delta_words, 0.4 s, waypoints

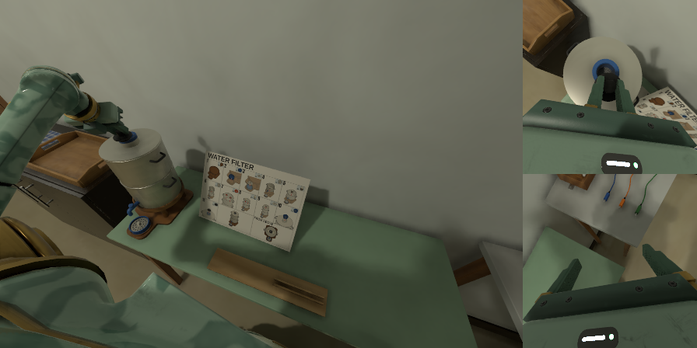R 588 482 -41, 57 80 19, 32 -1 -95, 110. L -442 318 511, -8 81 58, 99 -1 16, 21. Base. Head 26 45. Camera 730, 0 71 71, 100 0 0

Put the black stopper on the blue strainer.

R right 0 L left 7 down 2 away 3 tipaway 0 close 21 B500500500
